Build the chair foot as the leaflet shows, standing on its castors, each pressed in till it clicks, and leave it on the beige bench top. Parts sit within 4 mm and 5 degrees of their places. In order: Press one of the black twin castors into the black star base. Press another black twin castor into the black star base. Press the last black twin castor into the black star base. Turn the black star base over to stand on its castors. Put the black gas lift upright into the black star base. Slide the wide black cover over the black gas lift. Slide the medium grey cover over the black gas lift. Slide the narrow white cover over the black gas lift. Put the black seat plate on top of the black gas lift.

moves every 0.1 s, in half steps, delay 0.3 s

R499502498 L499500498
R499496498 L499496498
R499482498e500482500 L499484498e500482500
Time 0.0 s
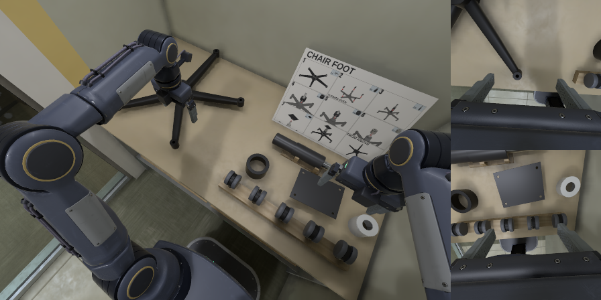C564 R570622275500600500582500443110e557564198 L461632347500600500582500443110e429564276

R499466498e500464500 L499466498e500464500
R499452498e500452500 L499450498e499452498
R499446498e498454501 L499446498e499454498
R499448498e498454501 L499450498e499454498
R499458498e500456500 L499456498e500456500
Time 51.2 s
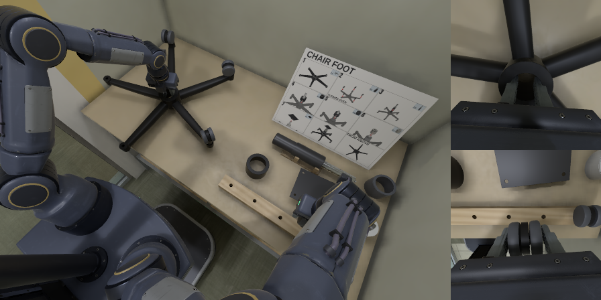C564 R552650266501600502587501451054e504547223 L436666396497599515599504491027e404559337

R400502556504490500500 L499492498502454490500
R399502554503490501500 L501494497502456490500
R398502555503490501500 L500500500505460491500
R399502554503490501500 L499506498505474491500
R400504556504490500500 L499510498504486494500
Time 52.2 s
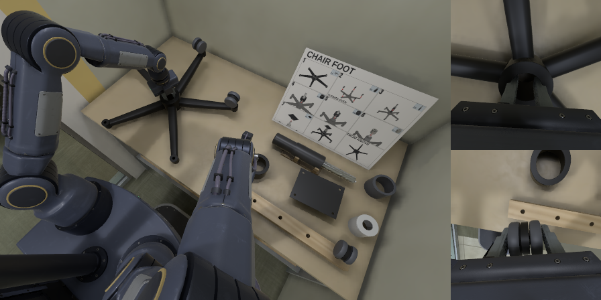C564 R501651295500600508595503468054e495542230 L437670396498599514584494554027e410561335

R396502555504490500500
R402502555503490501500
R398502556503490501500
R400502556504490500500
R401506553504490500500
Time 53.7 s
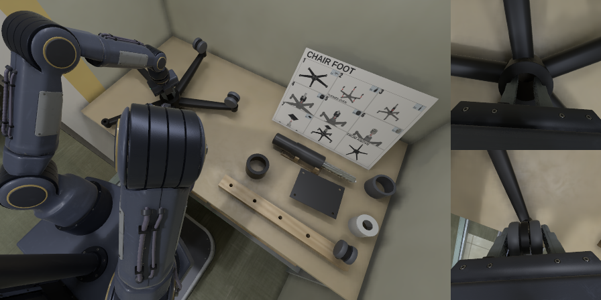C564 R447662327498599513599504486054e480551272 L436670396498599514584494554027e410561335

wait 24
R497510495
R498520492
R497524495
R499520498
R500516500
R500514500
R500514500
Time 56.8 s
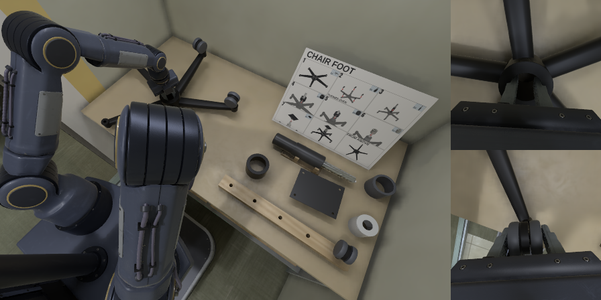C564 R447665326498599513599504486054e479552273 L436670396498599514584494554027e410561335

R500516500
R500520500
R498524501
R498526501
R498524501
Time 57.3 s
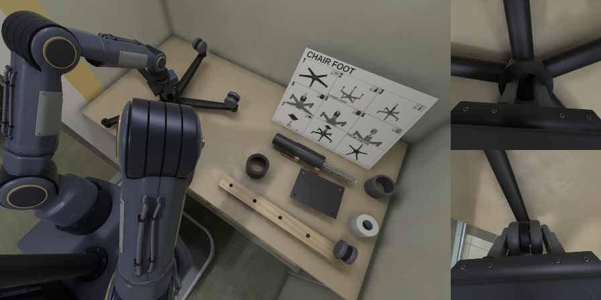C564 R447669327498599513599504486054e479553276 L436670396498599514584494554027e410561335

R499516498
hold
hold
L503490496504500498500
hold
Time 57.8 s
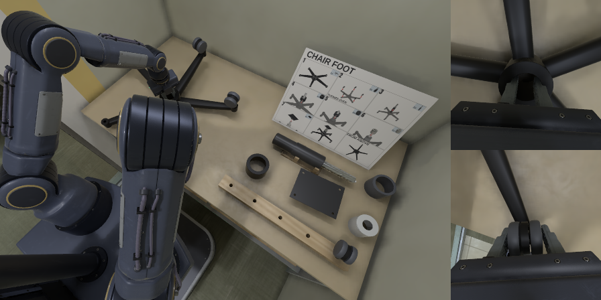C564 R446673328498599513599504486054e477555279 L436670396498599514584494554027e410561335

R499510498
R498504496500500500520
hold
R498502496
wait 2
R500480496
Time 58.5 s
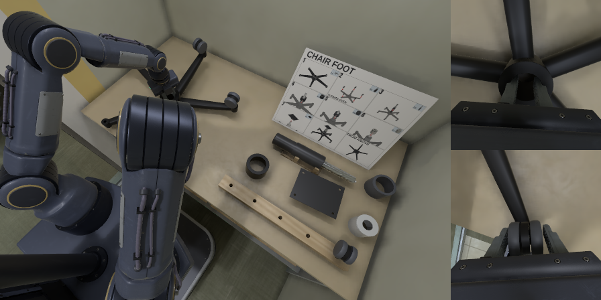C564 R446673328498599513599504486067e477555279 L437671396498599514584494554027e410562335

R500450491
R500418487500502500500e526466445
R505400482500504500500
R530414470498506501500
R563444451496508500500
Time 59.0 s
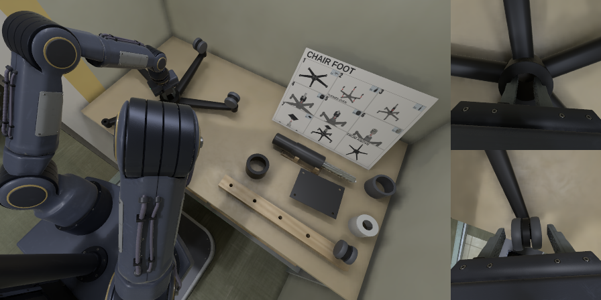C564 R446666327498599514599504486074e478553276 L437670396498599514584494554027e410561335

R591476440496510500500
R601492437496510500500
R603500438496510500500
R603502438497510499500 L499488498
R605500437498510501500
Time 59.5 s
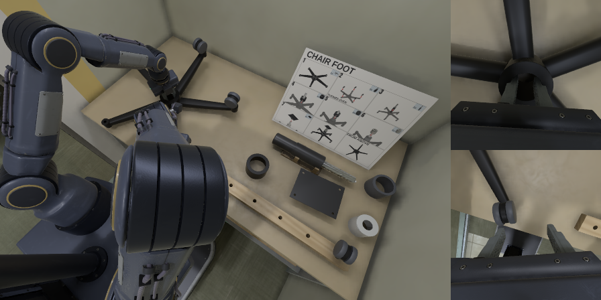C564 R460650317499599512598504479074e487545256 L437671396498599514584494554027e410561335

R603500438498510501500
R602500439496510500500
R601502437496510500500
R603500438497510499500
R605500437497510499500
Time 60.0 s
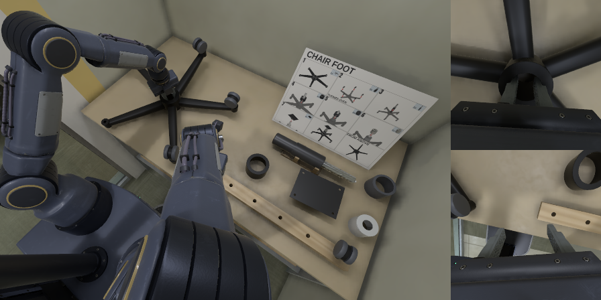C564 R487650302499600510595504471074e494542237 L436670396498599514584494554027e410561335

R603500438497510499500
R603500438497510499500
R602500439497510499500
R605500437496510500500
R602502439496510500500
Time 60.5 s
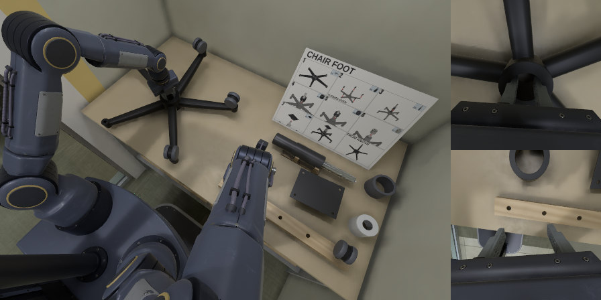C564 R514650286499600507593503462074e495542225 L437670396498599514584494554027e410561335

R602502436497510499500
R603500436497510499500
R603500438497510499500
R602500439497508499500
R602500439497508499500
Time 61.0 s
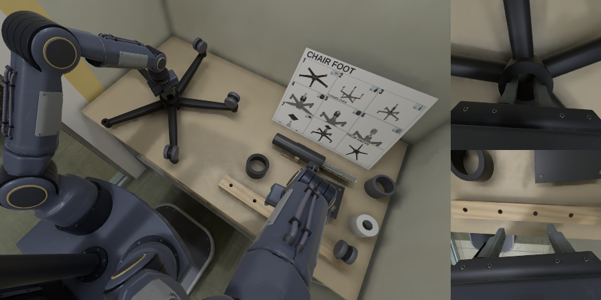C564 R541650271499600504589503454074e498544222 L437670396498599514584494554027e410561335

R603500438496510497500
R602502439497510499500e548536499
R597508439497510499500
R590518443497508499500
R567526459
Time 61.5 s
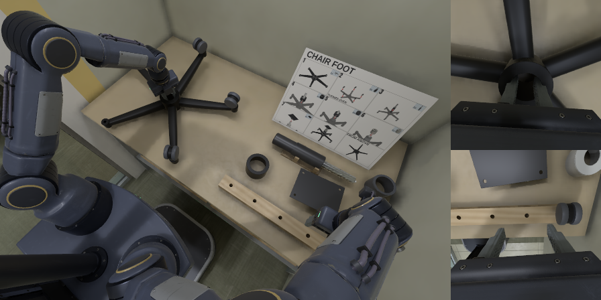C564 R567650255500600502585501447074e507550223 L437670396498599514584494554027e410561335

R545532469499502498500
R523524482
R508512494
hold
hold
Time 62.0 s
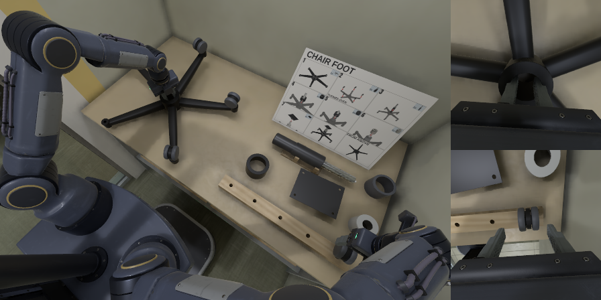C564 R586655244500600500582501443074e519560223 L437670396498599514584494554027e410561335

hold
hold
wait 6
R499526498
R499552498
R498572496
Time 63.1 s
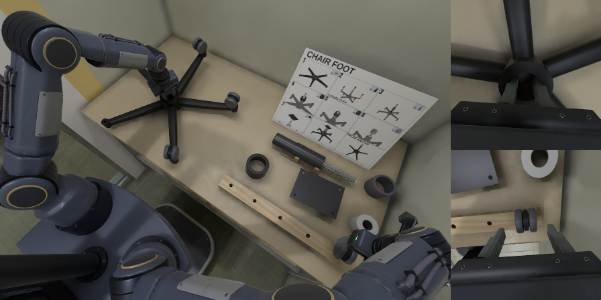C564 R586656244500600500582500443074e520561223 L437670396498599514584494554027e410561335

R499572498
R499562498500498500500
R499548498
R499526498
hold
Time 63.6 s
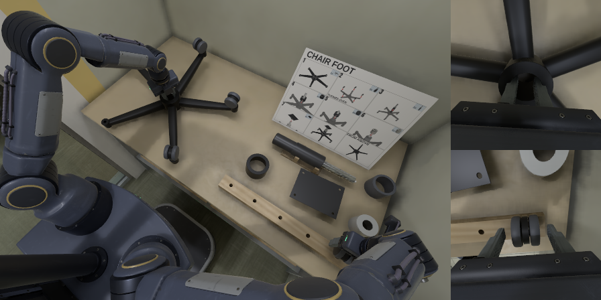C564 R586670244500600500582500443074e524566224 L437670396498599514584494554027e410561335

hold
R499500498500500500460
R499500498500500500460
R499500498500500500460
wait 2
R499500498500500500460
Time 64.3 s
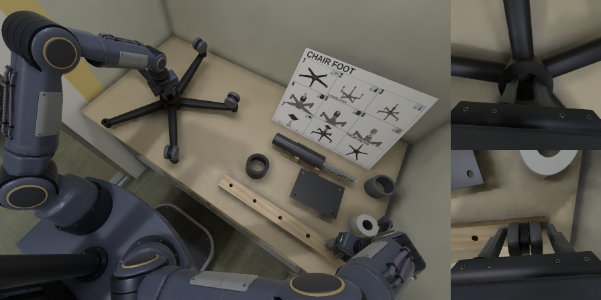C564 R586674244500600500583500444074e526569225 L437670396498599514584494554027e410561335

R499500498500500500490
R497500499500500500490
R497500499502500499490
hold
hold
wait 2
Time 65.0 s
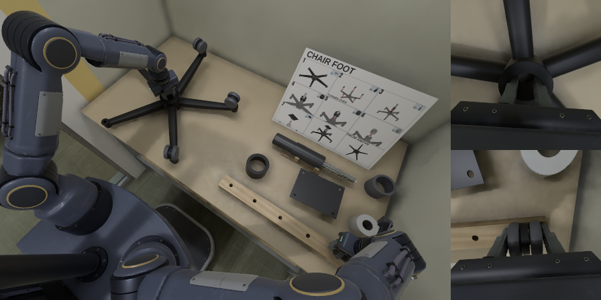C564 R586674244500600500583500444054e526569225 L437670396498599514584494554027e410561335

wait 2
R498472496 L500476500503490496500
R498440496 L500466500503478496500
R497410499500498500500 L500464500504464494500
R493400504502494499500 L499476498503454492500
R469412518502492499500 L499484498502450490500
R439434534503490501500 L499488498502450490500
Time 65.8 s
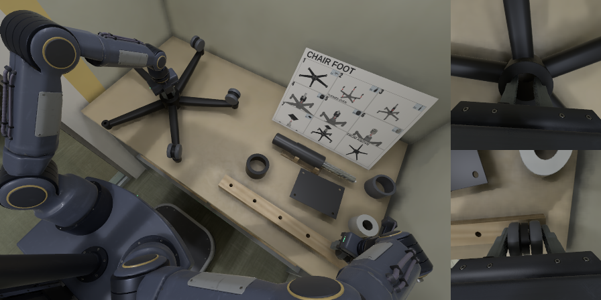C564 R586669244500600501583500444054e524566224 L437668396498599514580493560027e410560334

R415466548503490501500 L499490498505452491500
R402488555503490501500 L499490498505452491500
R398502556503492501500 L499490498505452491500
R397502557503492501500 L499488498502452490500
R397502557504492500500 L499488498503452492500
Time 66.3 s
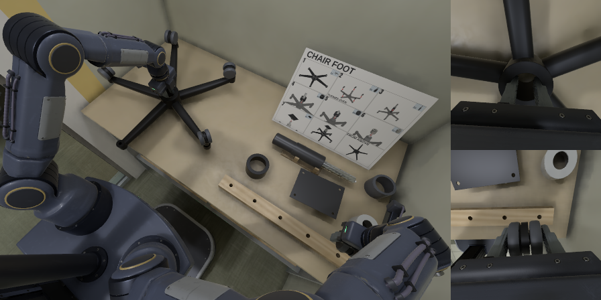C564 R576650250500600502586501450054e512554222 L437666396497599514544489589027e414560330

R398502556504492500500 L499490498503454492500
R400502556503490501500 L500496500505458491500
R398502556503490501500 L500500500505462491500
R400502556503492501500 L497506499505474496500
R397502557503492501500 L499510498504484498500
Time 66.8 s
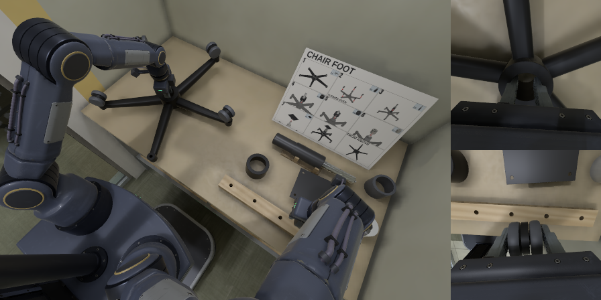C564 R550650265501600505590502456054e501546221 L437666396497599514498486599027e419561328

R397500557503492501500 L499504498502494499500
R400502556504492500500 L499494498
R398502556504490500500
R398502556503490501500
R399502558503492501500
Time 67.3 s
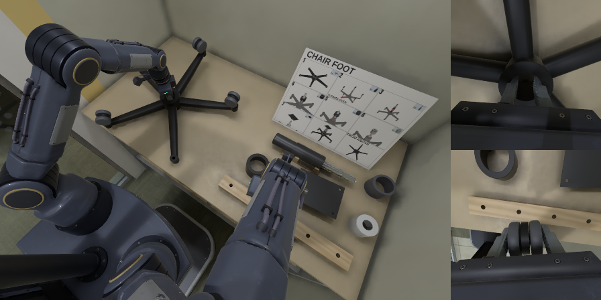C564 R524650281500600506593502463054e496543223 L437670396498599513474487596026e421564328

R398502556503492501500
R398502556504492500500e502504546
R400502556504490500500e500506551
R398502556503490501500
R397502557503492501500 L499490498
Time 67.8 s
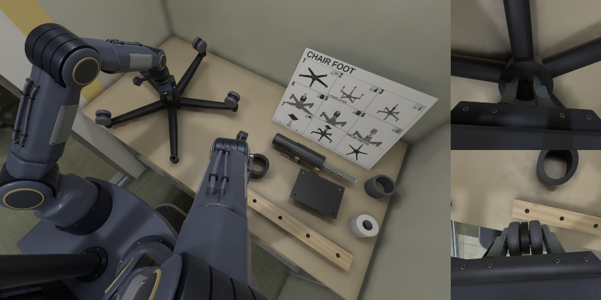C564 R498651296500600509596503471054e494542231 L437670396498599514474486596026e421564328

R398502556504492500500
R398502556504492500500
R400502556503492501500
R404506554503492501500
R416522550504492500500
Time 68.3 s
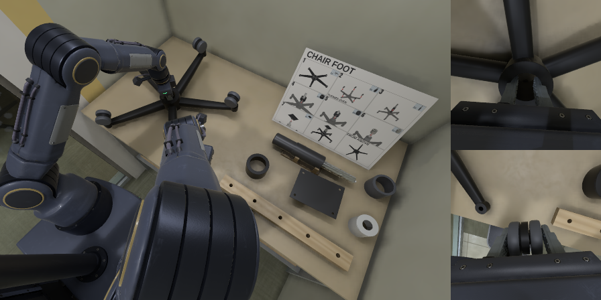C564 R472651311499599511598503478054e492544247 L437670396498599514474486596027e421564328

R432538542504494500500
R458546527503496501500
R480544514
R495528503
R499510498500500500500
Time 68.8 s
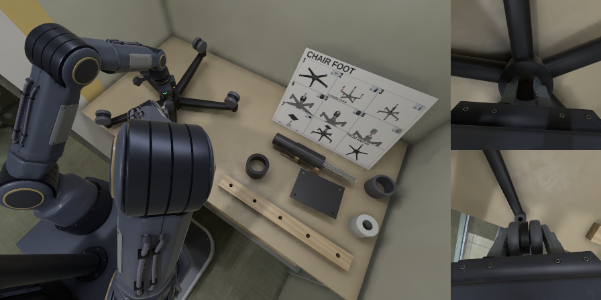C564 R449656325498599513599504485054e482548266 L436670396498599513474487596027e421564328

hold
R501500497
hold
hold
hold
hold
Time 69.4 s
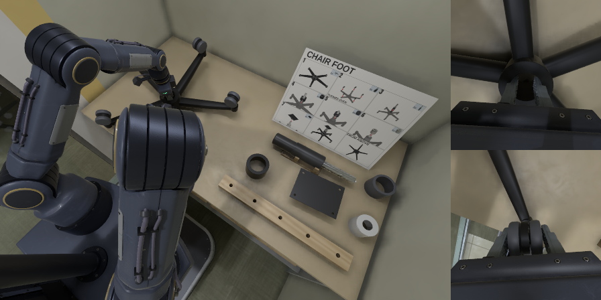C564 R447662327498599514599504486054e480550271 L436670396498599513474487596027e421564328

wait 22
R498510496502500499500
R497522495501500497500
R497526495
R501522497
R499516498
R499514498
R500514500
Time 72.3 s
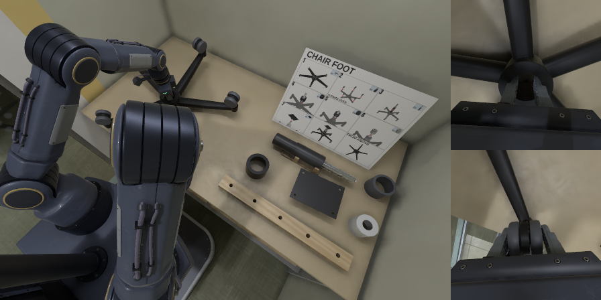C564 R447665327499599514599503486054e479551273 L436670396498599513474487596027e421564328

R500514500
R500518500e502510513
R498524501e501514515
R498526501e498514519
R500524500
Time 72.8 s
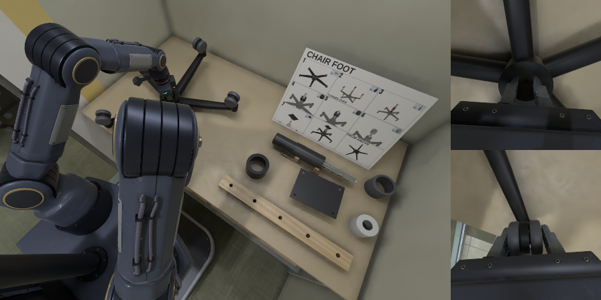C564 R447669327499599514599503486054e478553276 L436670396498599513474486596027e421564328

R499516498
hold
hold
hold
hold
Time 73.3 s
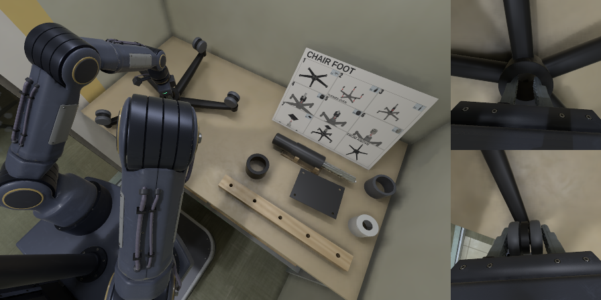C564 R447673328499599514599503486054e477555279 L436670396498599514474486596026e421564328

hold
hold
hold
R500508496
R498504496500500500520
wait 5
R501494497
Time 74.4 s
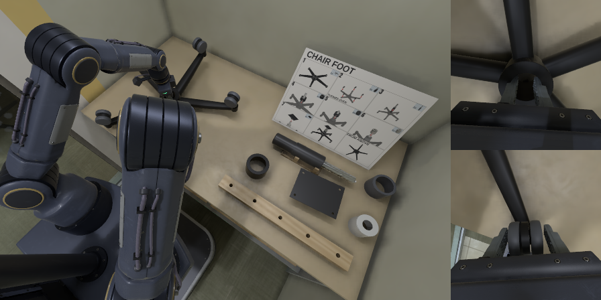C564 R447673328499599514599503486070e477555279 L437670396498599514474486596027e421564328

R501470493
R501440488501500502500
R499412485502502508500
R502398481505504515460
R524406472508504525460
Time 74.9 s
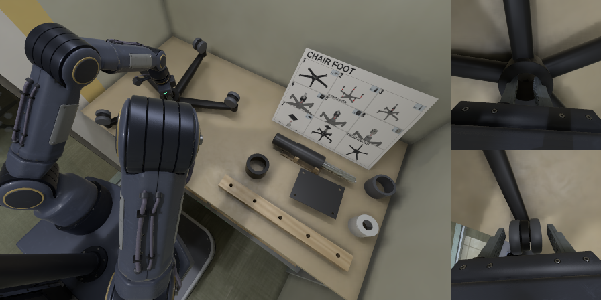C564 R447669327499599514599503486074e478554277 L436670396498599514474486596027e421564328

R553426463510504533460 L501484497
R581452456510506535460 L503460496
R593468452510506535463 L505430496
R601478451510506533500 L511400490499500498500
R600480453509506531500 L522390485496498495500
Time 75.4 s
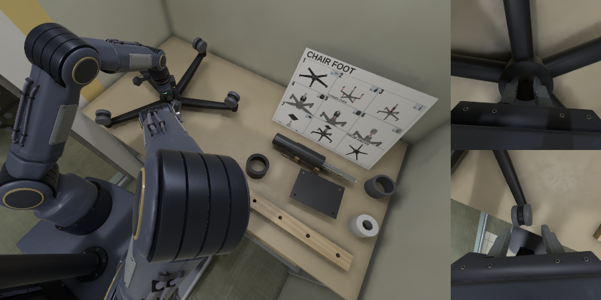C564 R454647321480596521596523484046e491546254 L437670396498599514474486596027e421564328

R600480453509506531500 L533384477489498487500
R603478452510504533500 L541384471484496481500
R601478453511504532500e530524434 L546394466477494476500
R601476453511506532500 L544406467474494475500
R600476453510506533500 L544420467473494473500
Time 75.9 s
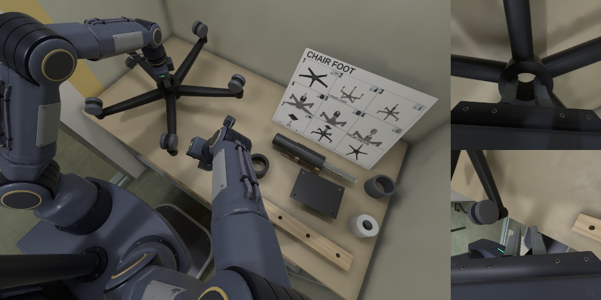C564 R479640309455584530584551482017e505548227 L442646392503600507473494596027e417555322

R601474455510504533500 L543426470476494474500
R604470462510504533500 L543432470476492474500
R604464471510506533500 L541436471476492474500
R602454486510506535500 L539440470473494473500
R602444499511506537500 L539440470473494473500
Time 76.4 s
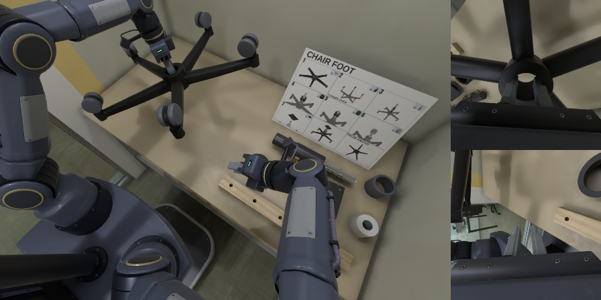C564 R506633298435564540564575485017e512555214 L454626384525595483469524592027e408552324

R596436515511506537500 L538444473473494473500
R591432527509506536500 L538446473473494473500
R586428538508504534500 L536448473472494474500
R581424547510504533500 L536450473472494474500
R572422556511506537500 L534454474472494474500
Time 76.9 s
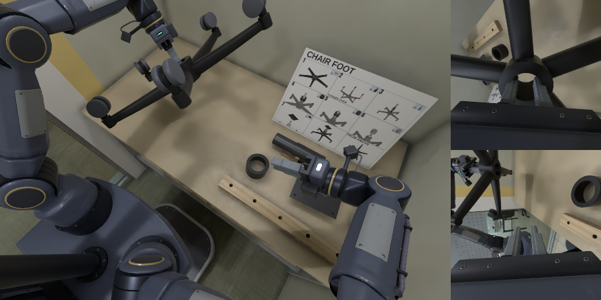C564 R532618297422537550538592490017e525569214 L464614377547580463472553580027e404553328

R559422562510506538500 L534456474473494473500
R526434572507504532500 L532456475473494473500
R490446579505504524500 L532456475472496474500
R453468577 L531460476472496474500
R433484568 L532462475472494474500
